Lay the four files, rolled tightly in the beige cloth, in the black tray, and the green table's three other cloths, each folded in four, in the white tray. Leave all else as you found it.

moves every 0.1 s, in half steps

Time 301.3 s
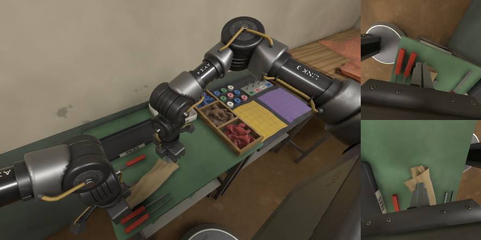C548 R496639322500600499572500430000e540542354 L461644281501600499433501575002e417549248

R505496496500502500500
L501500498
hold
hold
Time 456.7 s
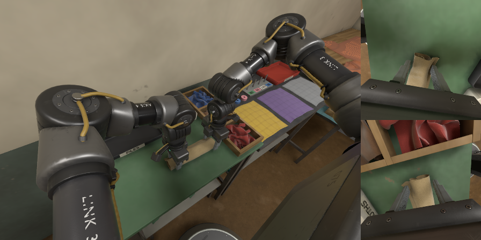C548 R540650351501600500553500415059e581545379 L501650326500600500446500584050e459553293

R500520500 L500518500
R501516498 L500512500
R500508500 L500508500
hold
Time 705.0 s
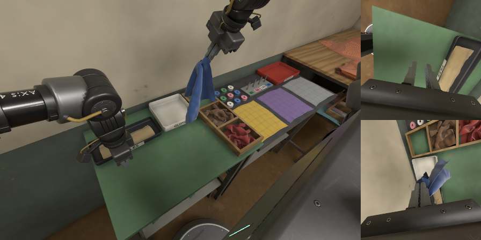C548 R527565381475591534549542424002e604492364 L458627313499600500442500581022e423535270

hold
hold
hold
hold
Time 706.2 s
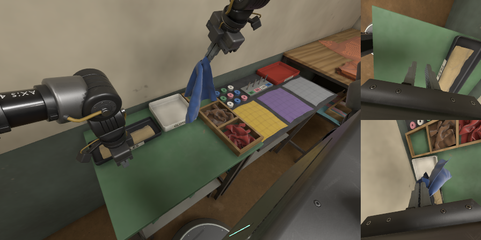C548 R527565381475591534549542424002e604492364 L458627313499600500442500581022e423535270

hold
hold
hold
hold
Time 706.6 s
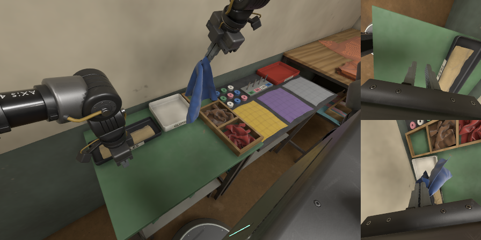C548 R527565381475591534549542424002e604492364 L458627313499600500442500581022e423535270

hold
hold
hold
hold
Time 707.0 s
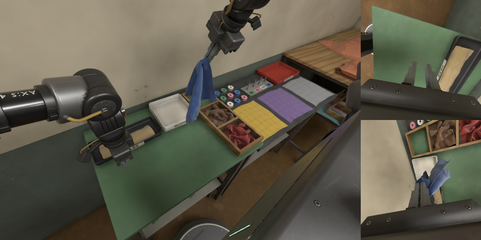C548 R527565381475591534549542424002e604492364 L458627313499600500442500581022e423535270

hold
hold
hold
hold
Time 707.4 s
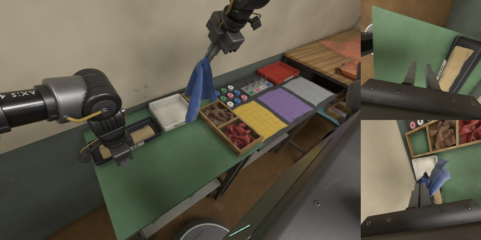C548 R527565381475591534549542424002e604492364 L458627313499600500442500581022e423535270

hold
hold
hold
hold
hold
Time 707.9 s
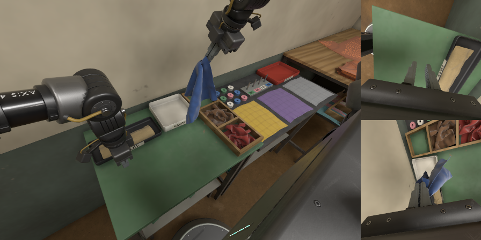C548 R527565381475591534549542424002e604492364 L458627313499600500442500581022e423535270

hold
hold
hold
hold
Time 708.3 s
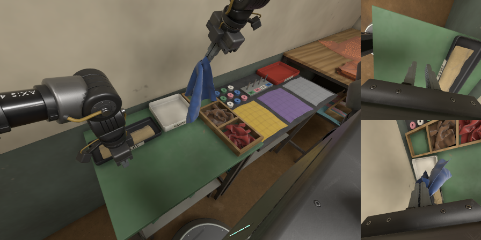C548 R527565381475591534549542424002e604492364 L458627313499600500442500581022e423535270

hold
hold
hold
hold
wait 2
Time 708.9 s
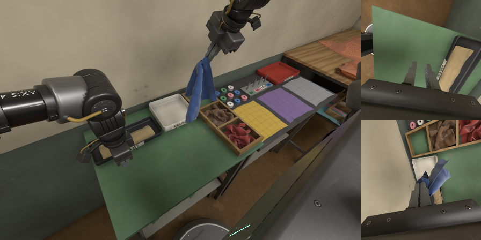C548 R527565381475591534549542424002e604492364 L458627313499600500442500581022e423535270

hold
hold
hold
hold
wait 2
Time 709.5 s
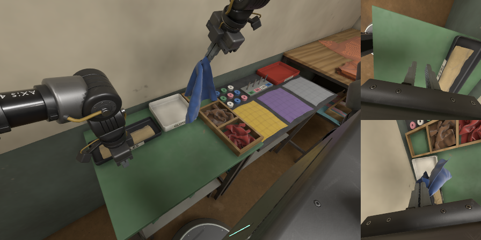C548 R527565381475591534549542424002e604492364 L458627313499600500442500581022e423535270

R491500487 L494496491
R481502474498500499500 L487492480e494478480
R468506453498498496500 L477488466e488470466
R455508436498498496500 L468484453e479474451
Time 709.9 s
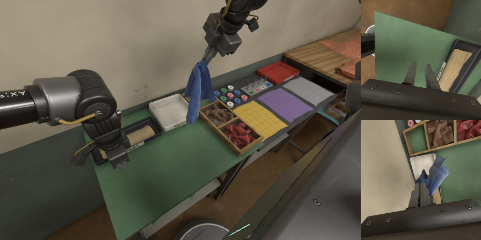C548 R523566376476591533550541423002e599491362 L456625310499600500442499582022e421531266

R445510420495500497500 L463482443e470482438
R437512412495500497500 L460480436e469486430
R437514412493498496500 L461480439e469486426
R440514416493498496500 L466482442e475490432
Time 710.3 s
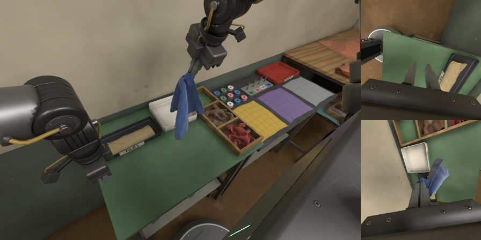C548 R510569359478593530551537422002e583488356 L448621297500600501442499581022e415528252

R444514424493500496500 L472484451e481492440
R448516433495500497500 L478486460498500499500e486494451
R448518436494500498500 L482488465e489494455
R447520438494498498500 L485488467
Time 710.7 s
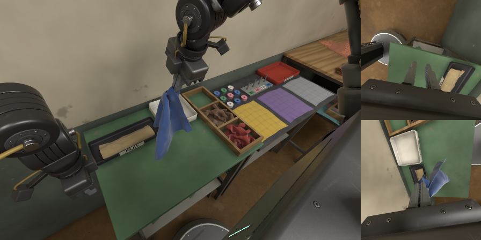C548 R499572344481595526552532421002e567488349 L442618288500600500442500582022e411527240

R445522437493498496500 L485490467
R446524439493500496500 L487490468
R450526444493500496500 L489492469
R459528450493500496500e445516467 L491492473
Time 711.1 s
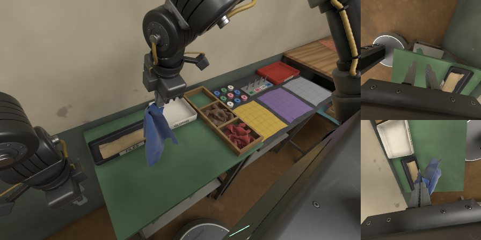C548 R489576332483596522553528420002e553492342 L440616282500600500442500582022e410526232

R471530460495500497500 L495494478
R481530471495500497500 L497496482
R490536482493500496500 L500498486
R498542489493500496500 L500500488
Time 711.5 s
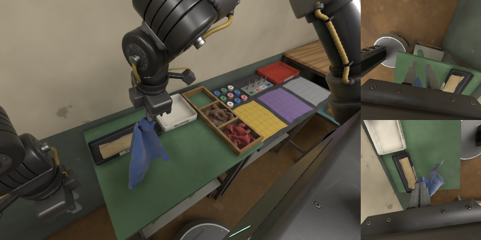C548 R483584324487598517554522418002e544496339 L439615277500600500442500582022e409526228

R502548494493500496500 L500500488
R503552495493500496500 L502500489
R503552495495498497500 L504498490
R506554499495498497500 L506500494
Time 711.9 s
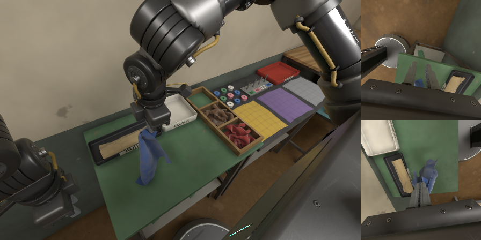C548 R483595323490599513554516418002e540503342 L439615275500600500442500582022e409526226

R513552506495500497500 L510502499
R520550513495500497500e498526525 L514506504
R531550522495500497500 L521508508
R538550526495500497500 L526510512
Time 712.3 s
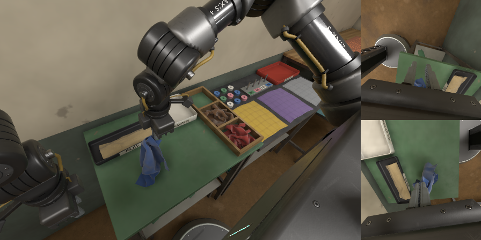C548 R487606325492599510555512417002e539509348 L441617275500600500442500582022e409526228

R544550531495500497500 L529512514
R546548532495500497500 L530512517500500500503
R545548534 L529512518
R543546532498500496500 L531512518
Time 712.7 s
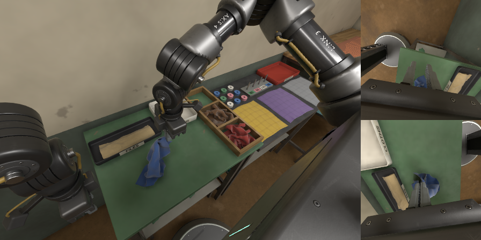C548 R496616332494600507555509417002e544516358 L447619279500600500442500581025e410527236

R543548530496500495500e519528533 L533514519e510498544
R541548529495500497500 L534514522e513498546
R543550530497500498500 L537514524e514500549
R545552534497500498500 L542514527
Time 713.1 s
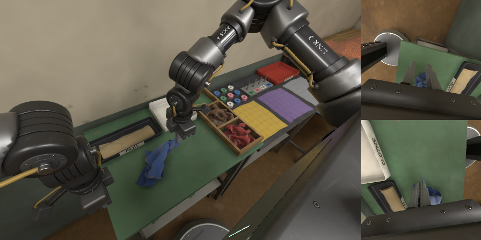C548 R505627338497600504555505417002e548522365 L455622283500600500442500582025e413527247

R547552535496500495500 L544514531
R546552532496500495500 L544514531
R541546529497500498500 L541514529
R534538524497500498500 L536512525
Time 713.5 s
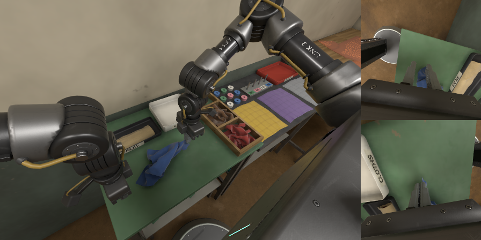C548 R514637345499600501555501417002e554531373 L464625289500600500442500582025e418529260

R527528517 L526508519
R517518511 L517506511
R508508505 L507502504
hold
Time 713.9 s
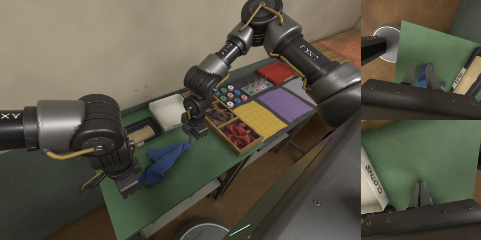C548 R518642348500600500555500417002e558534376 L468627292500600500442500582025e421530265

L500500500
hold
hold
hold
L505502515
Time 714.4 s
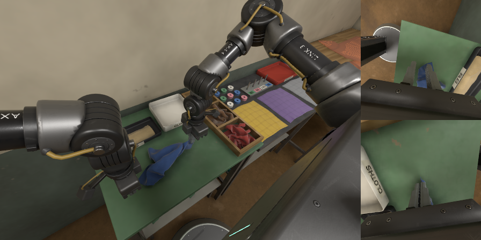C548 R518642348500600500555500417002e558534376 L468627292500600500442500582025e421530265

L506504535
L510508559
L513510580e531506548
L516512591e538510555
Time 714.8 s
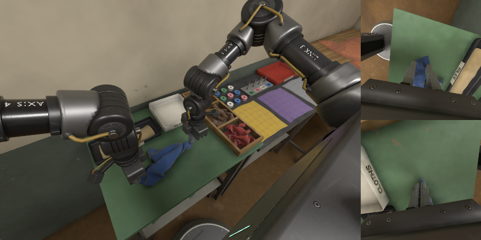C548 R518642348500600500555500417002e557534376 L470628303500600500442500582025e426531272

L516514593e540516556
L514518590e540518552
L512520586e543516549
L511524587
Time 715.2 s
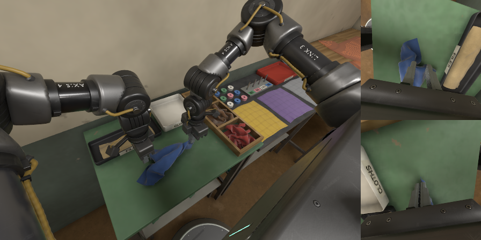C548 R518642348500600500555500417002e557534376 L473632322500600499442501582025e435535284

L511524587
L509522572
L507516549
L503508525
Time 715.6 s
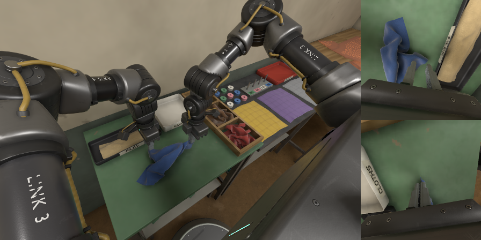C548 R518642348500600500555500417002e558534376 L475636338500600499442501582025e444540292

hold
L498500499503500499500
hold
L500500500
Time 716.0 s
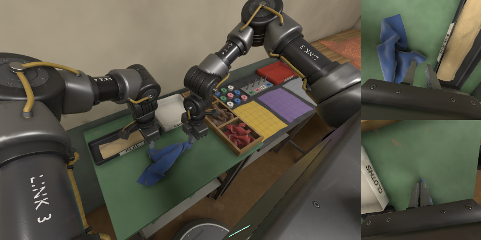C548 R518642348500600500555500417002e558534376 L475637338500600500442500582025e444540292

hold
L500500500500502500500
L500500500500504500500
L500500500500506500500
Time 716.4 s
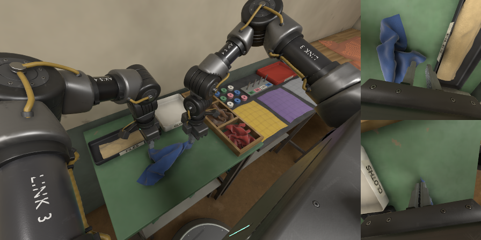C548 R518642348500600500555500417002e558534376 L475637339500600500444500583025e444540292

L500500500500508500500
L500500500500512500500
L500500500500516500500
L500500500500518500500
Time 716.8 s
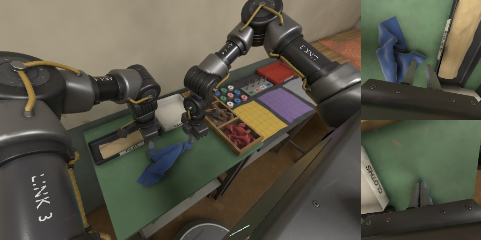C548 R518642348500600500555500417002e558534376 L475637339501600500452500588025e444540292

L500502500500520500500
L500502500502522501500
L500502500502526501500
L500502500500528500500
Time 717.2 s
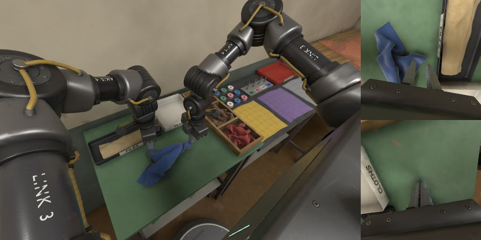C548 R518642348500600500555500417002e558534376 L475637339500600501468499595025e445539293

L500502500499528502500
L500502500499530502500e508488503
L500502500500532500500
L500502500500534500500
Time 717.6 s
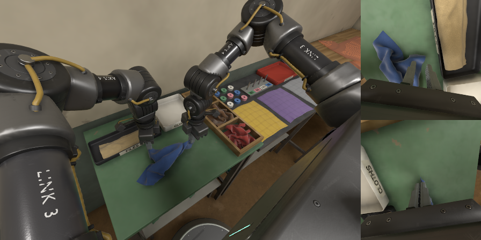C548 R518642348500600500555500417002e558534376 L475638339500600500490500600025e446538293

L500504500500534500500
L500504500500536500500
L500504500500536500500
L500504500500536500500
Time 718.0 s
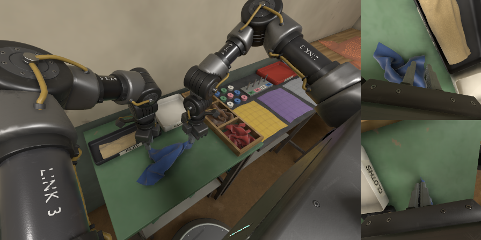C548 R518642348500600500555500417002e558534376 L475639339500600500517500599025e447537294

L500504500500536500500
L500504500500538500500
L497504501500538500500e508490503
L499504502500536500500
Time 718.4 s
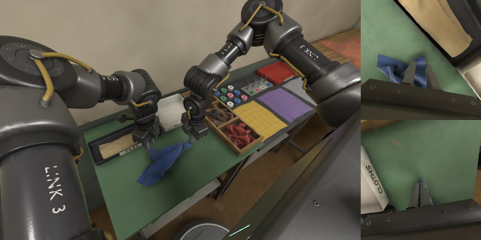C548 R518642348500600500555500417002e558534376 L475640339500600500543500590025e448536294

L500504500502536501500
L502506501501536498500
L500506500500536500500
L498506499500536500500
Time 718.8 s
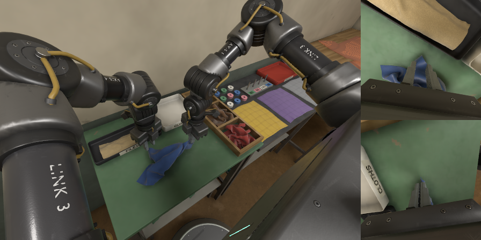C548 R518642348500600500555500417002e557534376 L475641339500600500565500576025e450535295

L500506500500534500500
L500506500500532500500e496510500
L500506500500532500500
L497508501500530500500
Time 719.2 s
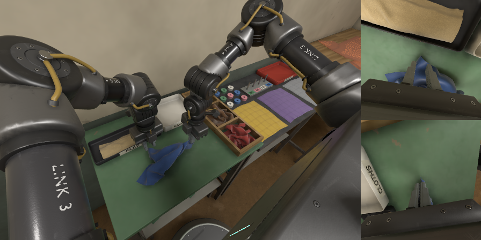C548 R518642348500600500555500417002e558534376 L475642339500600500581500558025e449536295

L499508502500528500500
L500510500500528500500e496514502
L500512500500526500500e490522501
L497518501500524500500
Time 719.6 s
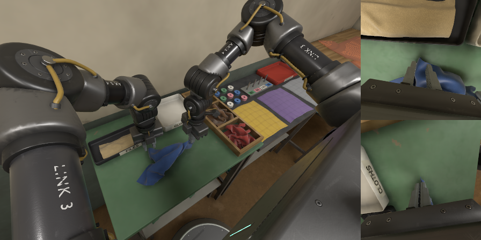C548 R518642348500600500555500417002e557534376 L475645339500600500591500541025e449538295

L499524502500522500500
L500526500502514501500
L502524501
L501522498
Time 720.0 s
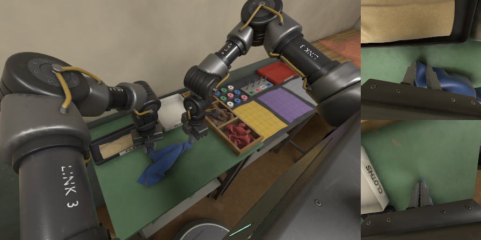C548 R518642348500600500555500417002e557534376 L475650340500600500594500533025e449542296

L500518500e494524501
L500510500e494516498
hold
hold
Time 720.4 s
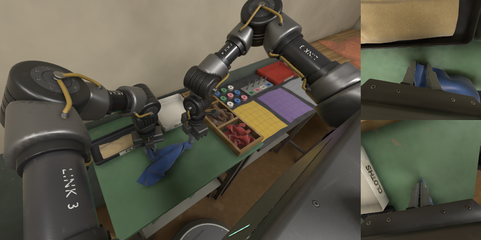C548 R518642348500600500555500417002e557534376 L474652340500600500594500533025e449545297

L500498500500500500495
hold
hold
hold
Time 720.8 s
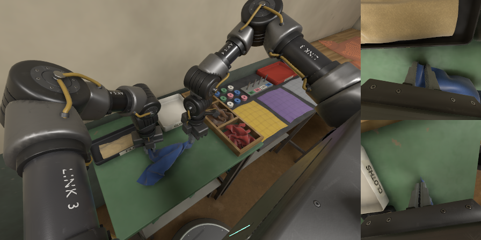C548 R518642348500600500555500417002e557534376 L474652340500600500594500533020e449545297

L500500500500500500495
hold
hold
hold
L500500500500500500495
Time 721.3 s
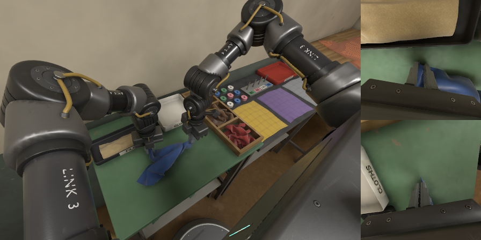C548 R518642348500600500555500417002e557534376 L474652340500600500594500533011e449545297

hold
L501500498500500500494
L501500498500500500494
L500500500500500500495
L500500500500500500495
L500500500500500500495
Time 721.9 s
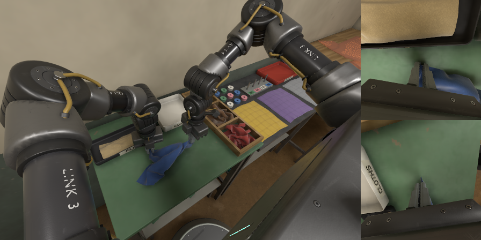C548 R518642348500600500555500417002e557534376 L475652340500600500594500533009e449545297

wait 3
R498496499500496500500 L498492499
R497492501500490500500 L499484497
R496486500500484500500 L500474496500498500500
R494482498500480500500e496478491 L500466493498496499500
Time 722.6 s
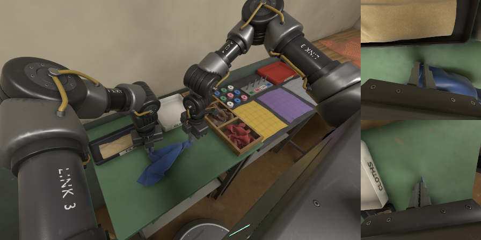C548 R518640348500600500561500421002e558533376 L474649339500600501594500534009e448543296

R493480496500476500500 L498462492498494499500
R493478496500474500500 L498462489
R492474495498474499500 L500460486500496500500
R492470495498472499500 L497458482500494500500
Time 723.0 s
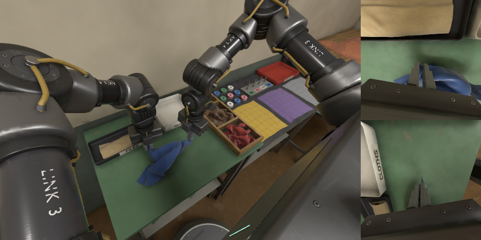C548 R516635347500600500574500433002e557528374 L474641337500600500593500537009e446537293

R491468492500472500500 L498458477500494500500
R490466489500470500500 L498456473500494500500
R489462488500468500500 L496456469500494500500
R490460489500466500500 L497454467498492499500
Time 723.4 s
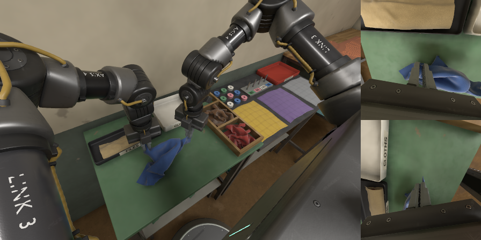C548 R514628345500600500587500451002e557522371 L473632332500600501591500541009e442530288

R490458489500466500500 L500452467498492499500
R490460489500466500500e501462479 L500454467500494500500e491458473
R490460489500468500500 L502454468499494502500
R491460487500468500500 L503456469
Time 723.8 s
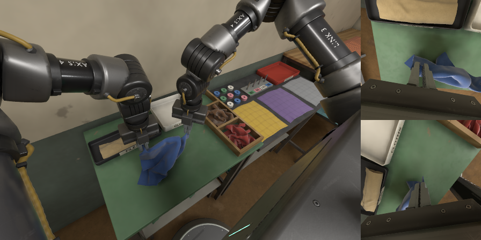C548 R512621343500600500596500471002e557515367 L473623326500600501589499545009e440522282

R494460484500468500500 L505454470498496499500
R497460482500468500500 L505456470498494499500
R497460479500468500500 L506456468
R501460477500468500500 L509456468500496500500
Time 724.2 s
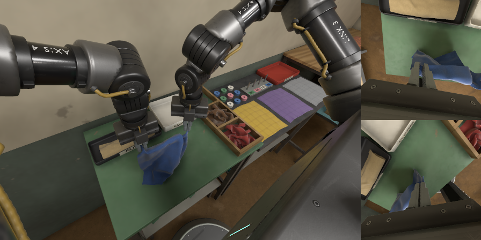C548 R511611339500600500600500497001e558508363 L474613318500600500587500549009e438515276

R503460476500470500500 L510456469500496500500
R504460474500470500500 L509456470500496500500
R506460475498470499500e511466479 L511456471500496500500
R507458478498470499500 L513456473
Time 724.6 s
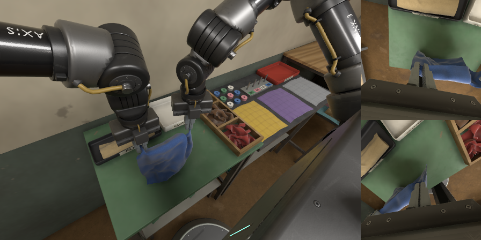C548 R512602334500600500598500520001e560501359 L476603312500600501586500551009e437508270

R511456476500468500500 L514452471498496499500
R513452473500466500500 L516450472498496499500
R513450473500466500500 L517450473500496500500e513460468
R514454474500470500500 L517452473500496500500
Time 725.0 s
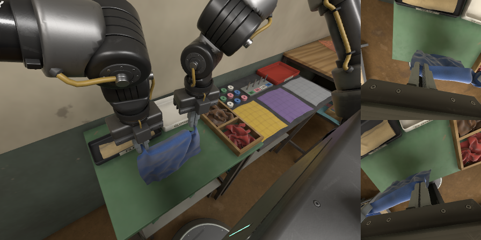C548 R514593329500600500590500543001e564494355 L479593306500600501584499554009e438500263

R514464478500476500500 L514460478
R510474485498482499500 L509474487
L503488495
hold
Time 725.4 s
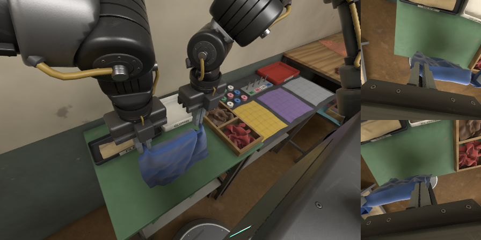C548 R516587325500600500584500555001e568490353 L482587302500600501584499554009e440496259

R499500502
hold
hold
R501500498
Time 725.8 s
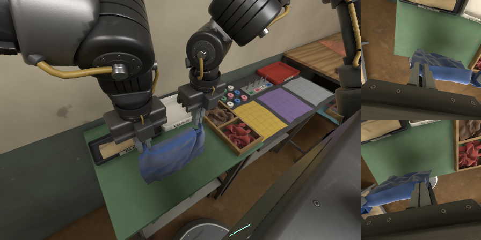C548 R516587325500600500584500555001e568490353 L481587303501600500584499554009e440496259

hold
L500500500
hold
hold
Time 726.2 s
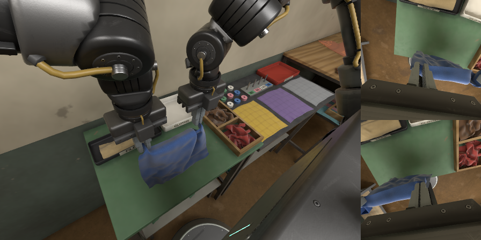C548 R516587325500600500584500555001e568490353 L481587303501600500584499554009e440496259

hold
hold
hold
hold
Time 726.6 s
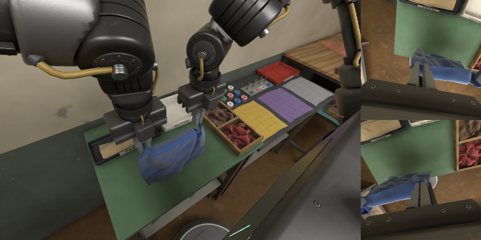C548 R516587325500600500584500555001e568490353 L482587303501600500584499554009e440496259

hold
hold
hold
hold
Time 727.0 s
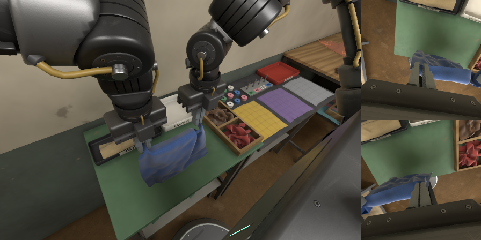C548 R516587325500600500584500555001e568490353 L481587303501600500584499554009e440496259

hold
hold
hold
hold
